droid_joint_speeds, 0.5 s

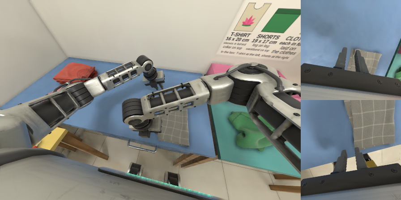R joints 80 -6 -107 104 73 -93 110, 279 40 838, 15 -24 -96, 4 -97 25, 22. L joints 54 22 -60 78 58 -70 50, 557 52 837, 27 -35 -90, 4 -93 37, 22. Torso joints 411. Base. Head 12 52. Camera 114 15 1277, 60 13 -79, 21 -98 0

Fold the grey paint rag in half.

[0.03, 0.04, 0.07, 0.07, 0.01, 0.01, 0.01, 0.80, 0.05, 0.01, 0.01, 0.02, 0.02, -0.10, 0.01, 0.80, 0.000, 0.000, 0.000, 0.000, 0.00, 0.00]
